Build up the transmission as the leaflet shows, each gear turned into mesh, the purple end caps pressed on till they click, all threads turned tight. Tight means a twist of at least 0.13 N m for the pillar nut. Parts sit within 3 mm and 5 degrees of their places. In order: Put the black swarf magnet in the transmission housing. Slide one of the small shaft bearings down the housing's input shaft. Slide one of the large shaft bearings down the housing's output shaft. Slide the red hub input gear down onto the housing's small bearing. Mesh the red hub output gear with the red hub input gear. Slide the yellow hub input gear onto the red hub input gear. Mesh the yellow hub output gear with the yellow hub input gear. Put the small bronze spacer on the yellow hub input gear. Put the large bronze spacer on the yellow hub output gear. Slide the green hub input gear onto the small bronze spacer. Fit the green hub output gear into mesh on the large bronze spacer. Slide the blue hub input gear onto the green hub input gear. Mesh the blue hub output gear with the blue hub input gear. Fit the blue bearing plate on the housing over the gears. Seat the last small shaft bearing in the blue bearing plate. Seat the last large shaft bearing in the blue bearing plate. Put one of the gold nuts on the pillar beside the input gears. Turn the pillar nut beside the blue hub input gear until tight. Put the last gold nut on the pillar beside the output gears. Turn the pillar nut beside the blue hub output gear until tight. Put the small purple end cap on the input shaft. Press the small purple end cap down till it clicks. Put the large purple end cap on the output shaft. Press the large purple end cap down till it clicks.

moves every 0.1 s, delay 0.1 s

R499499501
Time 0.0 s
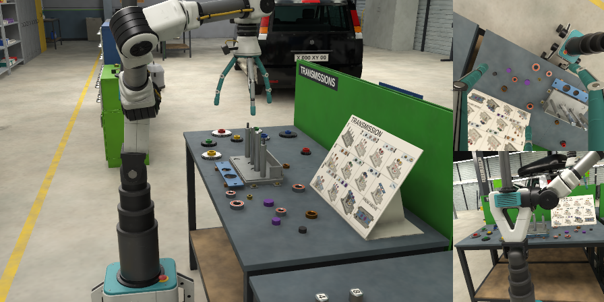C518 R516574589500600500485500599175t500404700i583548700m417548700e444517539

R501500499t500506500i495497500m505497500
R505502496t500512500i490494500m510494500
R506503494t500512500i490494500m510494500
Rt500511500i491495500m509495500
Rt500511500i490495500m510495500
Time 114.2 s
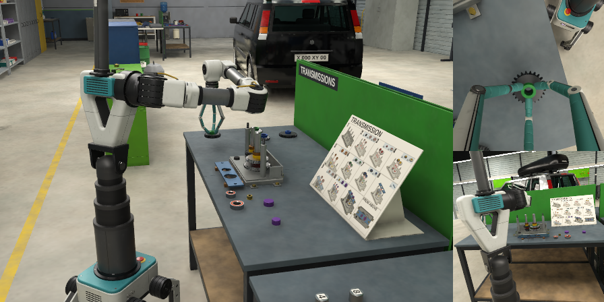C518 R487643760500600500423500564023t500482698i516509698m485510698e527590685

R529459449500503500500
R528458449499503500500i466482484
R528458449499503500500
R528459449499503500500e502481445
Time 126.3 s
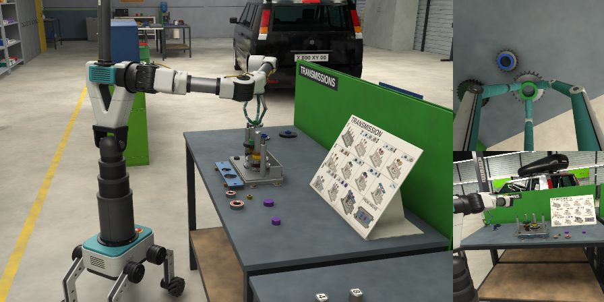C518 R540644806500600501433500574030t500478698i519510698m482512698e516586720

R495471431
R496471431
R496471431
R495470431
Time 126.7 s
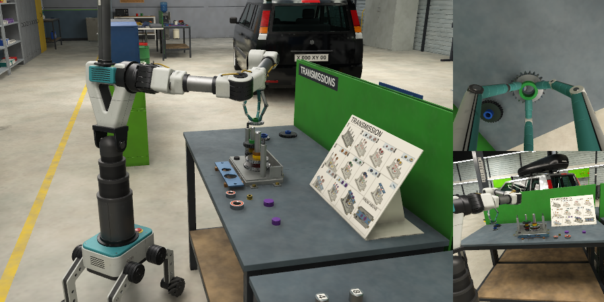C518 R538636784500600501433500574030t500478698i519511698m481511698e513580699

R495470431
R495470432e473483445
R495471432e470484448
R495471432e468487451
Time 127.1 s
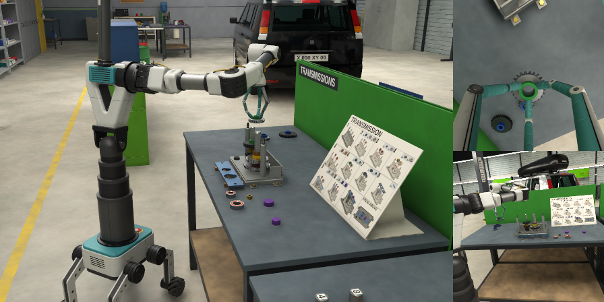C518 R537627761500600501433500574030t500478698i518511698m481511698e505573679

R495471431e464485451
R495471431e460478453
R495471431e455466456
R496471431e450457459
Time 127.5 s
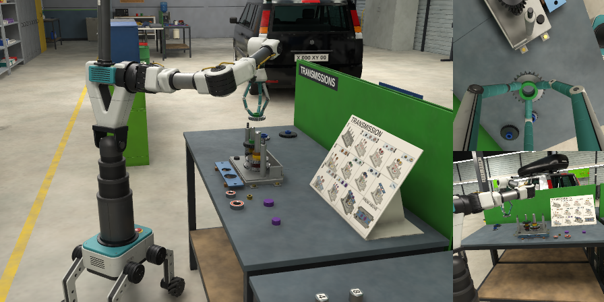C518 R536617736500600501433499574030t500478698i518511698m481511698e489565659

R496473430e449460464
R496477429e447462468
R495484428e449474471
R495489427
